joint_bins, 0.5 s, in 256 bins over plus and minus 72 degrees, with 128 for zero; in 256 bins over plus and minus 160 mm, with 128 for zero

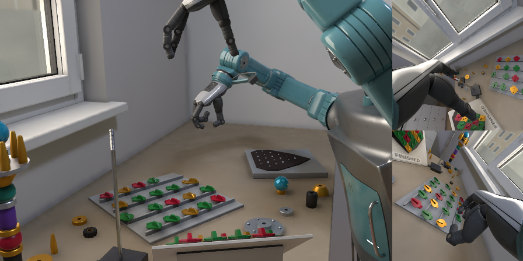R joints 131 75 -81 122 97 -72 21, 522 -265 170, 3 5 -100, 86 50 5, 20, tips 16 20 106, 17 67 108, 6 44 74. L joints 158 16 -80 66 94 -105 52, 561 87 415, 0 0 -100, -100 0 0, 96, tips 15 12 123, 21 -106 124, 4 -106 125. Torso joints 82. Base. Camera 618 846 464, -5 -96 -26, -100 6 -1

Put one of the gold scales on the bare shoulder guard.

104 118 123 104 139 150 78 36 129 130 128 128 127 128 128 128 127 128 128 128 128 128 128 128 255 128 128 128 128 128 128 128 128 128 128 128 128 128
